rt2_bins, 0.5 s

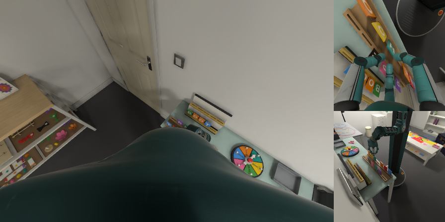R 289 -197 922, 5 -3 -100, 7 100 -3, 22, tips 0 -19 153, 17 10 153, -17 10 153. Base. Camera 94 6 1717, 46 4 -89, 9 -100 0

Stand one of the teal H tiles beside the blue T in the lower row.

0 128 128 124 128 128 128 216 128 128 128 128 128 128 128 128 128 128 128 128
